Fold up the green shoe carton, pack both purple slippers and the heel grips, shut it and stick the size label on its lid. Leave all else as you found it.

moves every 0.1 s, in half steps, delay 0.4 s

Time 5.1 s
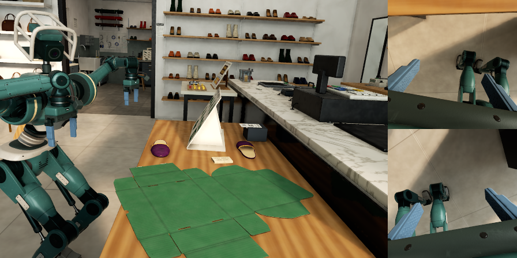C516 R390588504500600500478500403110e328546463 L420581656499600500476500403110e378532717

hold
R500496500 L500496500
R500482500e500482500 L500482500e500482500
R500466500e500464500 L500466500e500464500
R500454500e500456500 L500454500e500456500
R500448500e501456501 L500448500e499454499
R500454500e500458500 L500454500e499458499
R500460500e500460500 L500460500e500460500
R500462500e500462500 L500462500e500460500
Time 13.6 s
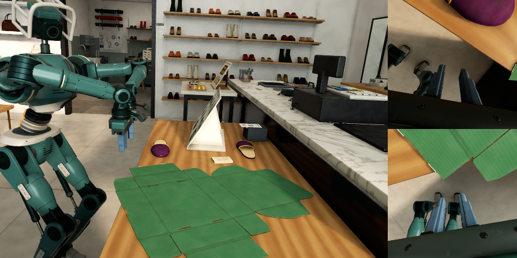C516 R446602523500599515499515401014e380528482 L433607578507598483535482408016e431532660

hold
hold
B501498500
B503495501
B506492501
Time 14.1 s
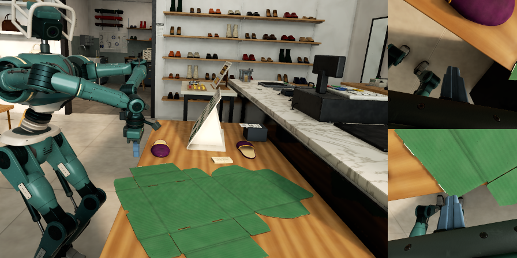C516 R452607525500598517501517402000e386531487 L433607578506598484534482408000e431532660

B508488501
B510485502
B512482503
B513479503
B515476503
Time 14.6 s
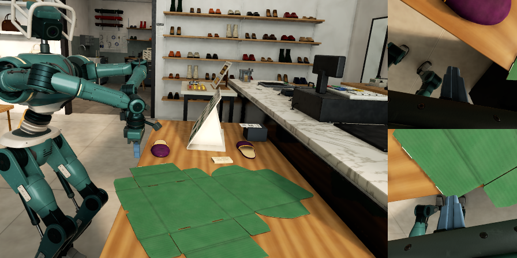C516 R454607522500599517501517401000e388531484 L435607575506598483535482408000e432532656

B517473503
B519471503
B520469504
B522467504
B522466504
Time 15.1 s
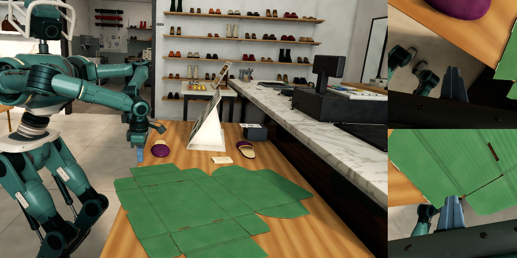C516 R460606509500599517502517402000e394531470 L440607562507598484536482408000e437532644

B523464504
B523463505
B525462505
B525462505
B525462505
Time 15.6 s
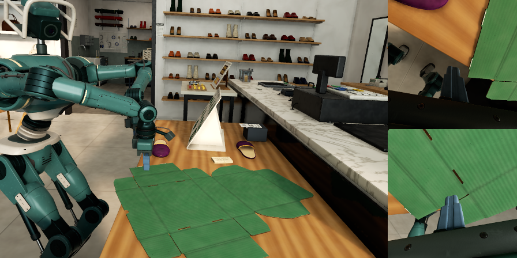C516 R469607490499599517504517402000e403531451 L448607543507598484537482409000e443532624

B524463504
B523463504
B523464505
B523465505
B522467504
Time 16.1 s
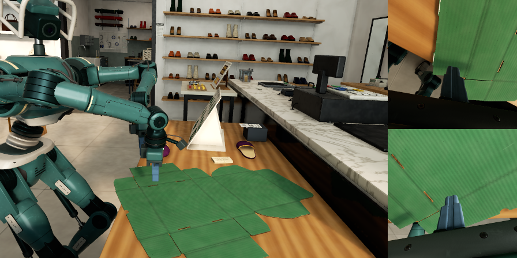C516 R479607469499598517506517402000e414531428 L458607522507598484539482410000e451532603

B520469503
B519471503
B517473504
B516475504
B514478503
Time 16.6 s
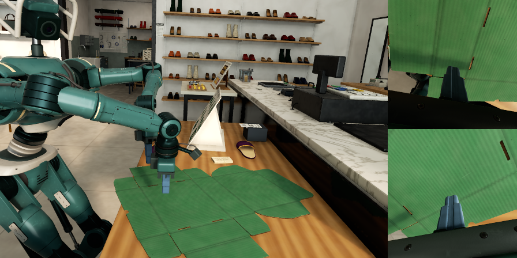C516 R489607450499598517507517402000e425531408 L467607502507598484540482410000e459532583

B512481502
B510484502
B508488501
B506491501
B504494501
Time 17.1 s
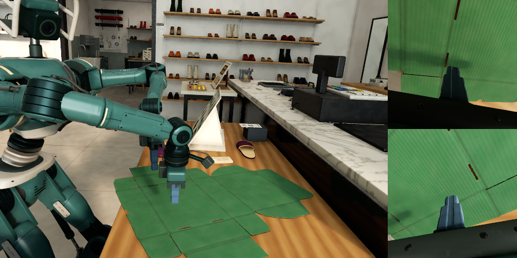C516 R496607437498598517508517402000e432531394 L473607489507598484541482411000e464532570

hold
hold
hold
R503536505 L496536504
R503570511 L492568506
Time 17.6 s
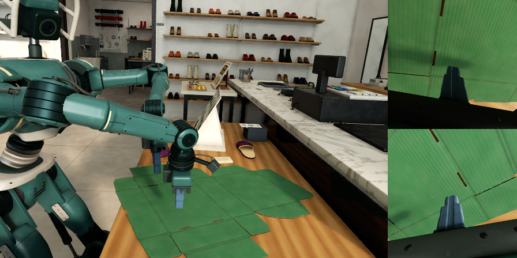C516 R498607433498598517509517402000e435531390 L475607485508598484542482411000e466532565

R502570510 L493566505
R503548505 L497546503
R500534503 L499532501
R500526500 L500524500
R500518500 L500514500
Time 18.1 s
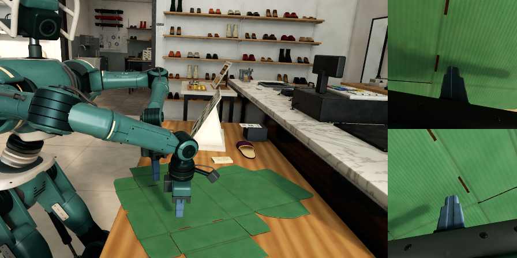C516 R499618435498599517509517402000e437537392 L474618486507598484542482411000e467537565

hold
hold
R500512500 L500506500
R496508502500502500500 L503506503501502501500
R481506510500514500500 L508506521501514501500
R463506520501526501500 L516506542501526501500
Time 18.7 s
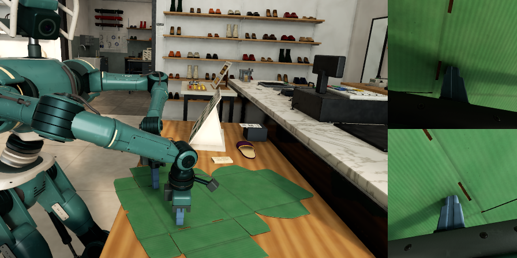C516 R499621435499599517509517402000e438539393 L474622486508598484542482411000e467540564

R455508527503532503500e488476487 L523508553501532501500
R453508528501532501500e491476489 L526506552501534501500e487496539
R455506529500534503500 L527506548500534500500
R455506529500534503500 L527506545501534499500
R455506532500534503500 L528506544503532500500
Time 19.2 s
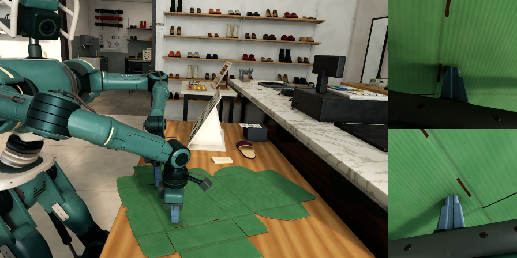C516 R494621439502598517493518402000e436536390 L477622492505598483526482405000e465540571

R458506535501534501500e497492497 L529506542503532500500
R460506536501534501500e501504501 L531506541501534501500
R461506535500532503500 L529506537501532501500
R476506521500518503500 L518506524503518500500
R490506505500506503500 L506506511503506500500
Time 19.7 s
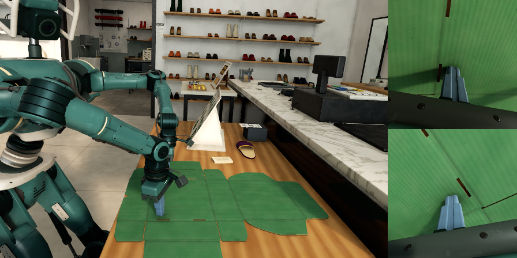C516 R483621447508598516462518409000e434531389 L484622503499598482495482402000e463539579

hold
L502506504
hold
hold
R493506505499494501500 L488506513500494500500
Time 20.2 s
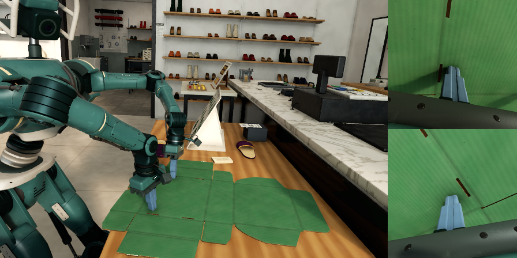C516 R478621452510598515449518416000e435530390 L487622508496598483481482404000e462540581

R492506512499488501500 L476506521500488500500
R493506510 L478506518
R499498501499496501500 L491498510503496500500
R508462488499492501500 L497462516504494501500
R518426473497488500500 L502426528503492500500
R520432435494484500500 L513432563506494500500
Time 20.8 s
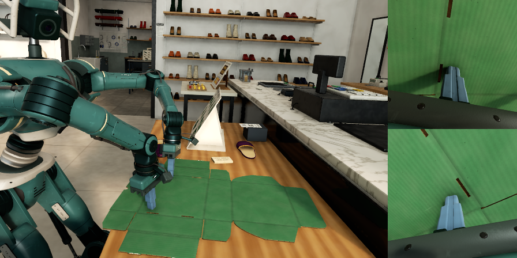C516 R477621454509598515454518413000e436531391 L484622510498598482485482403000e460540585

R518466396490480502500 L528464600510496501500e462480555
R517484379489478503500 L536482618510498501500e456488558
R516484374489478503500 L537484621510500501500e458490551
R516484374489478503500 L537484621511500499500
R518486371489478503500 L537482621511500499500
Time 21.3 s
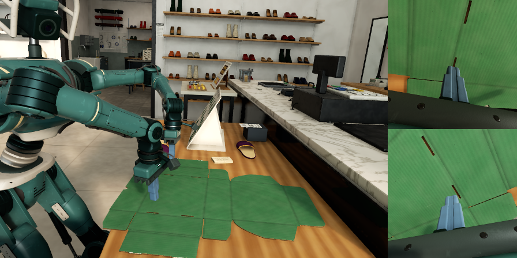C516 R481609440506599512465513407000e429526384 L487609524499599487491487401000e454533595

R518484371487478502500e475498480 L537484621511500499500
R516486383487480502500 L533486613511500499500
R509490430493488502500 L519490568508500500500
R503498476 L508496524
hold
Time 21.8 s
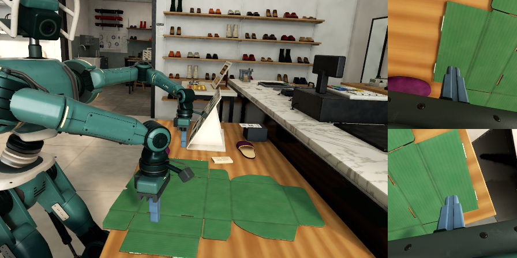C516 R485604405501600503485503401000e418527375 L498605558500600496491496401000e442532607

hold
hold
hold
L500502497
hold
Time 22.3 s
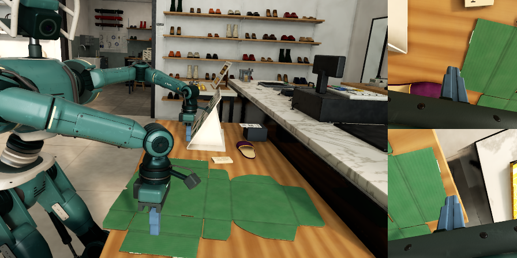C516 R486603396500600500490500400000e417527374 L501603567500600500491500400000e440532609

hold
hold
R499540501 L501540493
R496576502e511546499 L501578487500502500500
R497582500 L502582489
R497568500 L501566493
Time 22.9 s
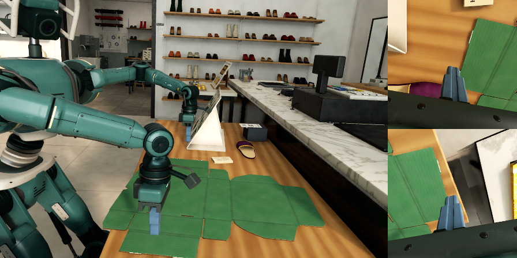C516 R486603396500600500490500400000e417527374 L501603566500600500491500400000e441532609

R499546501 L500546497e512512489
R499530501 L499532499e505502494
R500516500 L500514500
R499508499 L500506500
hold
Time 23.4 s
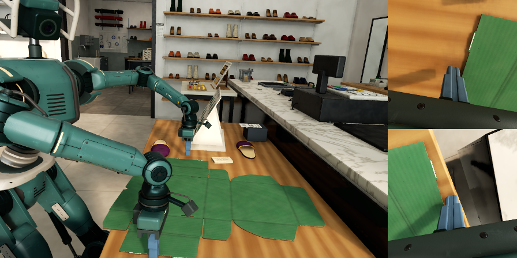C516 R486621396500600500490500400000e420536374 L501622564500600500490500401000e445538605

hold
R499506507 L500506492
R501506514 L498504485
R500504521 L499502477
R501502525 L497502479
L499502486
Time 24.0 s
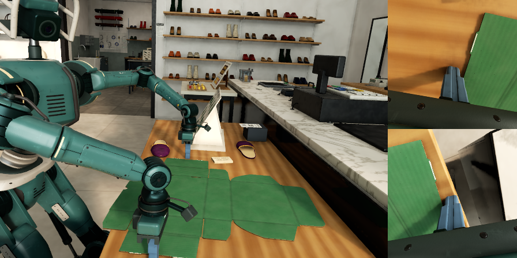C516 R486622396500600500490500401000e420537374 L501623564500600500490500400000e446538605

hold
hold
L498502493
R500500508 L500500494
R502494510 L498494493
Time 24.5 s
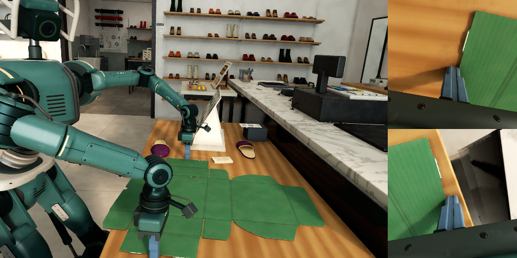C516 R486622399500600499490499401000e421537375 L501623561500600501490501400000e447538603

R501486511 L500486492
R502476513 L499476489
R504470517506500500500 L499468483494500500500
R504464522e497478500 L499462477
R503460527 L497460473
R503460532500498500500 L497462468499502499500
R503464535497498500500 L497464465503502500500
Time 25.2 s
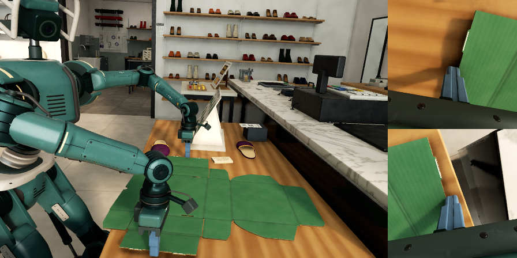C516 R486618399500600499489499401000e420535375 L501619561500600501491501400000e446537604

R505468539494500500500 L498468460506502500500
R505476542494500500500 L498474458506500500500
R506484548508498500500 L496484451492500500500
R507496546525498499500 L496494453473502503500
R502512510530500497500 L500512494470502503500
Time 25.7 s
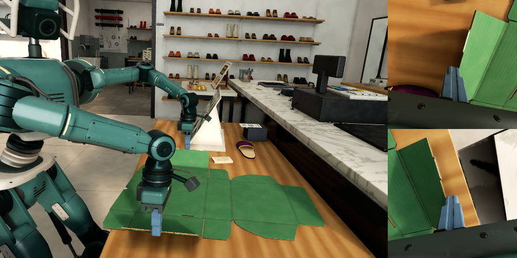C516 R487607405500600495489495401000e422529377 L500608555500600505490505401000e448532602

R496518462527500497500 L504520541475500501500
R492530440521500497500 L503532562479500503500
R487534440515500498500 L499534561485500502500
R461510465508500500500 L470510543492500500500
R435480498e440486468 L437480516
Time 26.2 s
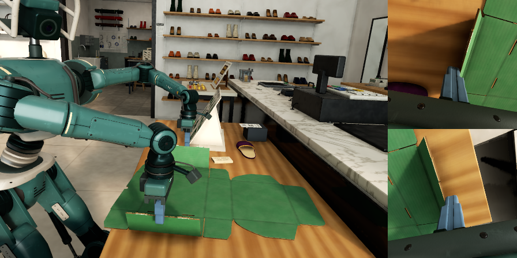C516 R487606408501599512490512401000e419532374 L500607553499599488490488401000e444534605

R425472530493500499500e449478476 L420472487507500498500
R428480548487500502500e467480486 L420480466514500499500
R431484556485500502500 L424486456517500499500
R431484559485500502500 L424486456517500499500
R431484559485500502500 L423484458517500499500
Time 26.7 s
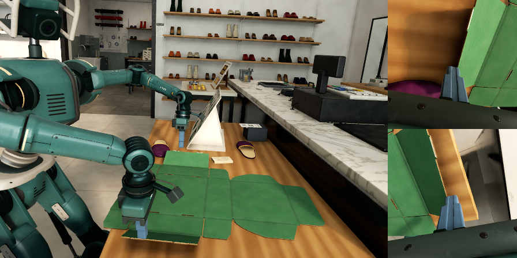C516 R475607402502599517490517402000e406533366 L489608560499598483490483402000e432537615

R436484553485500502500 L428484457516500501500e516482491
R461492532490500502500 L456492474508500500500
R488498511 L485498492
hold
hold
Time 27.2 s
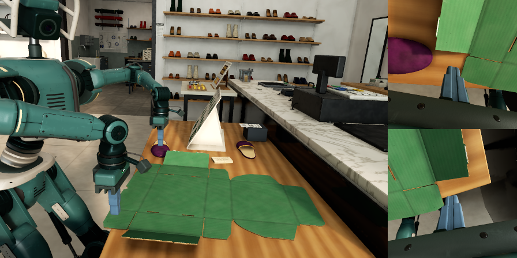C516 R456603418501600501490501401000e403529366 L467604549500600499490499401000e433534615

hold
hold
R502540504 L501540499
R502576507e528520511 L500578497501500501500
R502580507 L501582499
R502566504 L500566500e516512491
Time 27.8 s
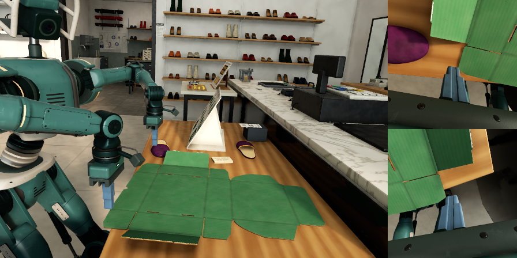C516 R454602419500600500490500400000e404528366 L465603548500600500490500401000e433533614

R499546501 L500546500
R499530501 L500530500
R500514500 L500516500
R500504500
hold
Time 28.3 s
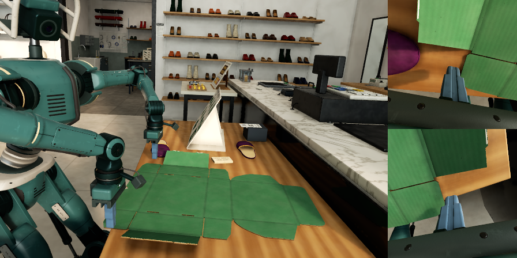C516 R455620420500600500490500401000e410534368 L465621547499600500490500401000e438538611

hold
R502502507 L498506493
R502502515 L499504486
R501502520501498501500 L499502477
R501502520 L497502476
hold
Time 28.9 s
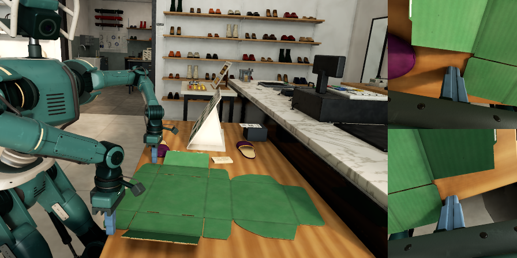C516 R455622421500600499490499401000e411535369 L465623547500600500490500400000e439539611

R501502511
hold
hold
R500502508 L498502493
R500500508 L500500494
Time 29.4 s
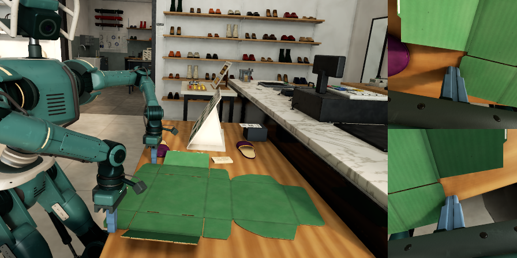C516 R455622423500600498490498400000e414535370 L465623545500600502490502400000e441539609

R500494508 L498494493
R501486511 L500484492
R502476513504500498500 L498474487494500500500
R502468515507500498500 L499468483493500499500
R503462521 L497462479
R503458527 L497458473
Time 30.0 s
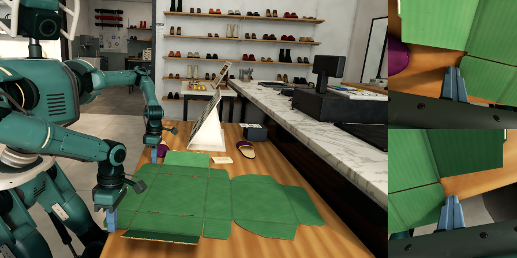C516 R455621423499600498490498400000e413534370 L465622545500600502490502400000e441538609

R503458532501500499500 L497458468497502500500
R505462537497498500500 L498460463503502500500
R505470537494498500500 L498468460506500500500
R505478534494500500500 L497476465504500498500
R503500511507500498500 L499500489492500500500
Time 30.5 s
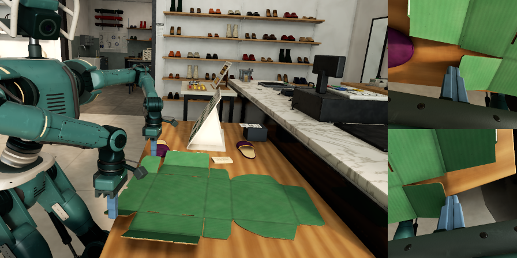C516 R455611427500600498490498401000e413530370 L465611542500600501491501400000e441535609

R501524484524500497500 L501524520477502501500
R496546462532500497500e426538450 L504548541469502502500
R496560453532500497500e422544455 L504562549466500505500
R496562462530500497500e436542467 L504564541469500505500
R496554480527500497500e462532482 L500554521475500501500e459520525
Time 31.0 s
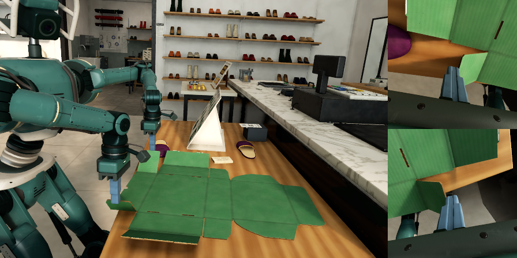C516 R455607429500600501490501401000e413529371 L465607539500600499490499400000e441534609

R500530503517500499500 L498530496484500499500e492504506
R504508520507500498500 L499510480493500499500e508498497
R503492524510500498500 L499492477490500502500e504500498
R501480523517500499500 L497478479482500502500
R501468525520500499500 L497466476480500501500
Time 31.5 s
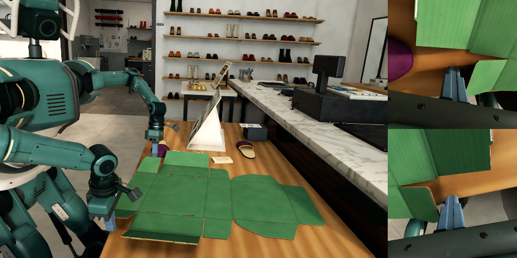C516 R455621422502597526490526404000e400538363 L465621546498597474491474404000e427541618

R503460530518500498500 L495460469483500501500
R504460538513500498500 L496460459487500502500
R505462542506500500500 L499462456493500502500
R504464544497500500500 L497464455503500500500
R504468544490500502500e544470520 L495468455510500498500
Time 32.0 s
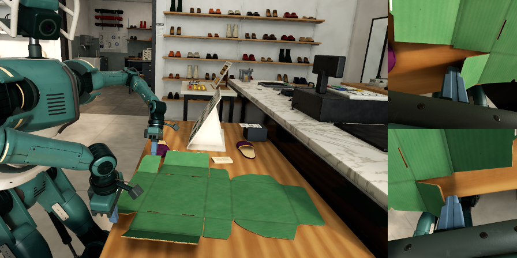C516 R456614429504592539491539408000e398538363 L465614539496592461491461408000e425541619

R504480547489500501500 L496480451510500498500e551480467
R506492551492500500500 L496492448508500500500e557482457
R506504553496500502500 L497504446e553490459
R506512553 L497512446e549494458
R504520552 L497520449500500500500
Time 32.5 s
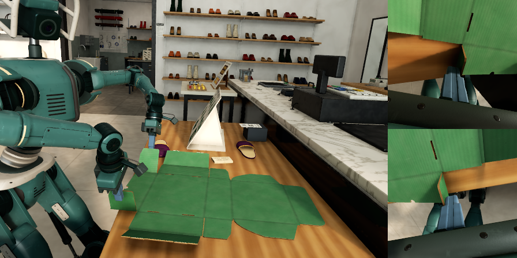C516 R457606441504593536491536407000e407533367 L463606527496593464491464407000e435537613

R503528548 L496528451
R505536542 L496536456
R503542535 L497542465
R502544528 L497546473
R501542520 L498542482
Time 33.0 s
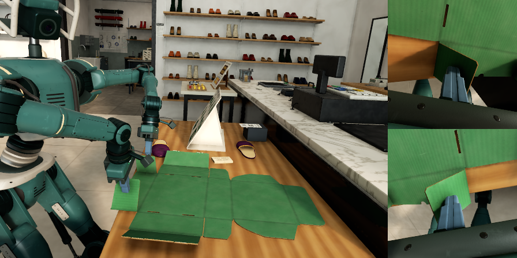C516 R458609456503594534491534406000e421532376 L462610512496594466491466406000e449536601

R499526510 L498526490
hold
L500504497
hold
hold
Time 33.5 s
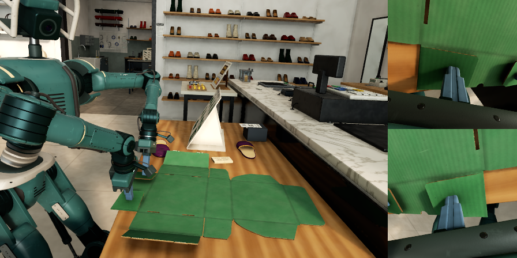C516 R459620462503594533491534406000e428537381 L461620506496594466491466406000e454541594

R508454497494500500500 L507454501506500500500
R520410486487500502500 L520408507513500498500e500442494
R541414469483502501500 L544412520515498498500
R561446453484504499500 L566442535514496499500
R582476439487504499500e500484503 L589474547513494498500
R592494427486506501500e509492511 L604494555513494498500
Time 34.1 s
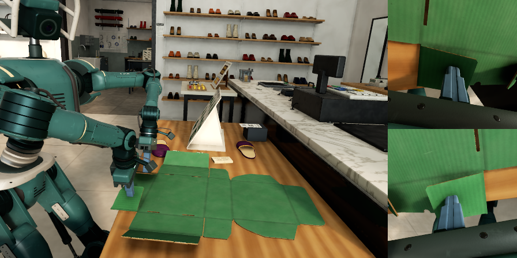C516 R461610461503596529491529405000e428532381 L464610507497596471491471405000e455535594

R598502421486506501500e515498516 L608500559513494498500
R598504421487506499500 L608502559513494498500
R596502422487508499500 L608502559514494496500
R596502422486508498500 L607500558512494495500
R598504421486506498500 L607500558511492497500
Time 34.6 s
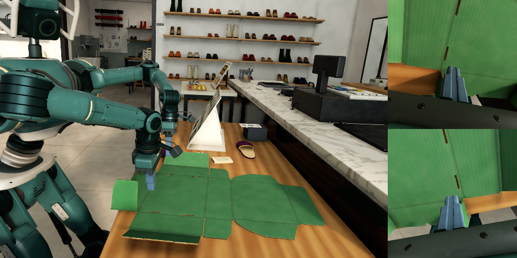C516 R483602444503599516486517402000e429528384 L488603519500599483495483402000e454531593

R596502422486506498500 L607500558511492497500
R585502431489506498500 L594502551511494497500
R576502442489506498500 L580502545511496497500
R562500451490504499500 L567500536508496497500
R535500473 L538500521505498497500
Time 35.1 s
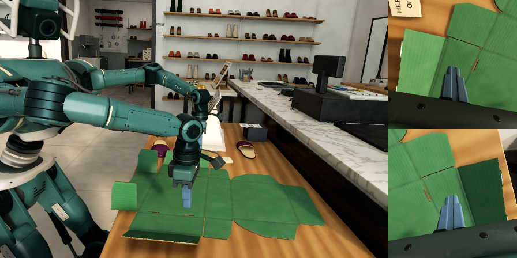C516 R509603423504600505480505402000e438532393 L518603535503600494501494400000e459533585

L512500505
L500500500501500499500
hold
hold
R501506501 L501506499
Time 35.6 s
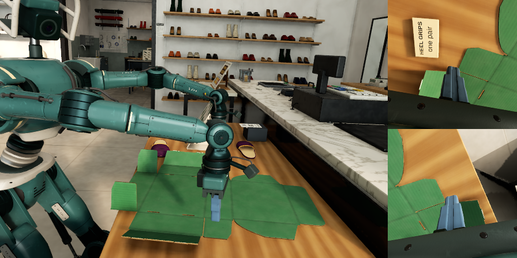C516 R521603413504600499477500403000e445538405 L532603543505600500504500400000e464535576

R500540506 L501538496e504510490
R499574513 L501574493
R501580514 L503580494
R501566511 L503566494
R500546506 L500546497
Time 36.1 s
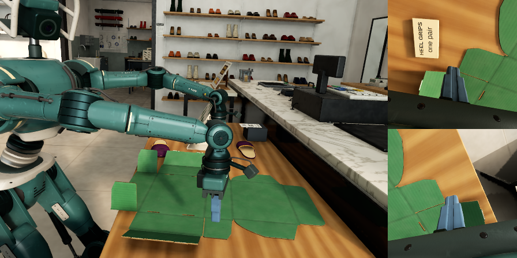C516 R521606413505600499477500403000e445540406 L532607542505600500504500400000e464536575

R500530500 L499530499
R500514500 L500514500
hold
hold
L501506499
